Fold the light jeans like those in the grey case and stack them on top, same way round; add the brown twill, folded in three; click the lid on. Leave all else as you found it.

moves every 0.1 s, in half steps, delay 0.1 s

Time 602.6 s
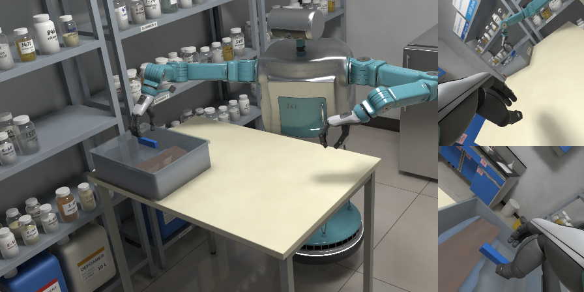C526 R409694693499600498435498424053t515513624i521581625m504581625e436668781 L575705646470595503595531492022t515472625i521435625m504434625e671675679

R530458510498494504500t500495500i500505500m500505500
R538464512496494504500t500498500i500502500m500502500
R542470512496492504500t500495500i500504500m500504500
R546474512496492504500t500498500i500502500m500502500
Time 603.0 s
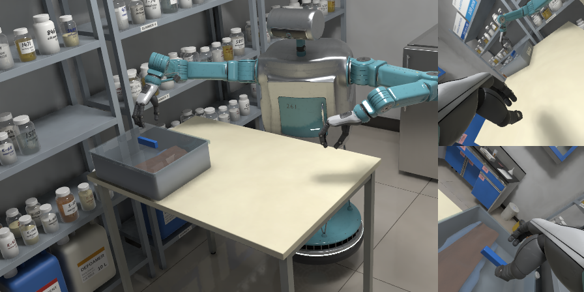C526 R415685695497600496438495422061t515509624i521585625m504585625e437667783 L575705646469595503595531492022t515472625i521435625m504434625e671675679

R548478512494492502500t500496500i500504500m500504500
R550482514494492502500i500502500m500502500
R552486514496492502500t500496500i500503500m500503500
R552490512496492504500i500502500m500502500
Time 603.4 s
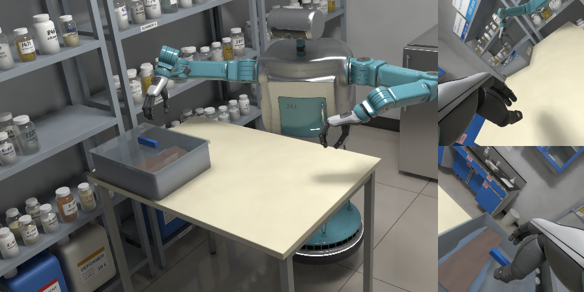C526 R425680698494599492443490419068t515506625i521588625m504588625e437668787 L575705646469595503595531492022t515472625i521435625m504434625e671675679

R552494510496492502500t500497500i500503500m500503500
R552496510496492502500i500503500m500503500
R552496512496492502500t500498500
R554496510496492502500t500498500i500502500m500502500
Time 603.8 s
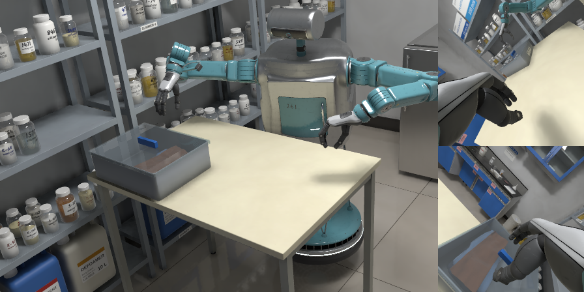C526 R436678700492599488448486416074t515502625i521591625m504591625e437668790 L575705646469595503595531492022t515472625i521435625m504434625e671675679

R554496510496492502500
R554496510498492502500t500498500i500501500m500502500
R552496510498492500500i500501500m500501500
R552498508496492500500m500501500
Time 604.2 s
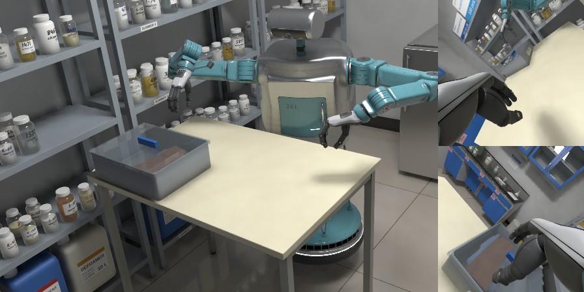C526 R449678703491598485453482413078t515500625i521593625m504594625e437668791 L575705646470595503595531492022t515472625i521435625m504434625e671675679

R548500508496494502500
R540500506498494502500
R532498504
R526498504498496500500
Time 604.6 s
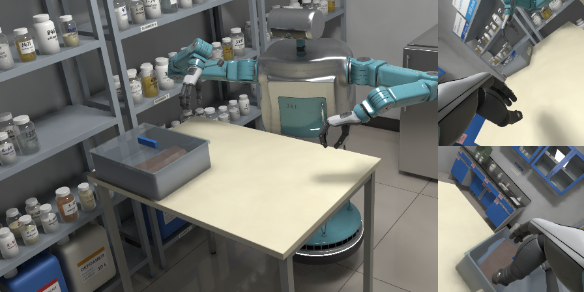C526 R457677705491598482457480412079t515499625i521594625m504594625e437668791 L575705646469595503595531492022t515472625i521435625m504434625e671675679

R518500502
R510500502
hold
hold
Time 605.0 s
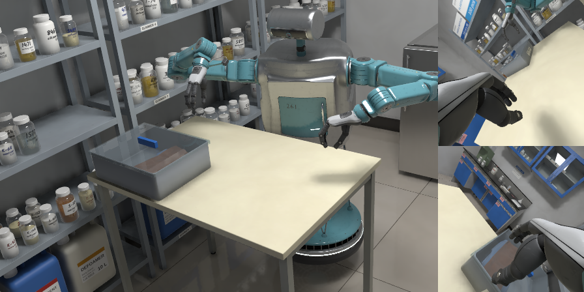C526 R461677705491598481459479411079t515499625i521594625m504594625e437667790 L575705646469595503595531492022t515472625i521435625m504434625e671675679

hold
hold
hold
hold
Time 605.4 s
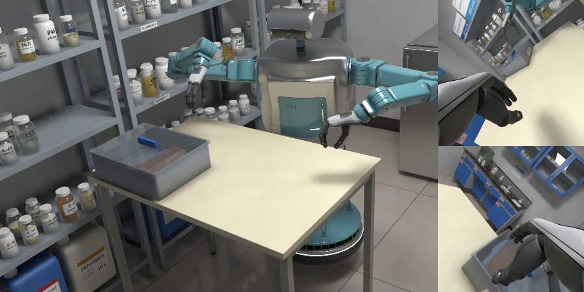C526 R461677705491598481459479411079t515499625i521594625m504594625e437667790 L575705646469595503595531492022t515472625i521435625m504434625e671675679

hold
hold
hold
hold
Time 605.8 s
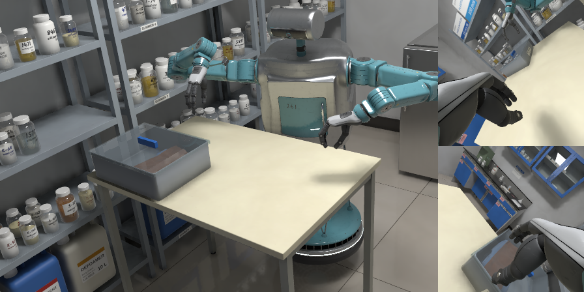C526 R461677705491598481459479411079t515499625i521594625m504594625e437667790 L575705646469595503595531492022t515472625i521435625m504434625e671675679

done
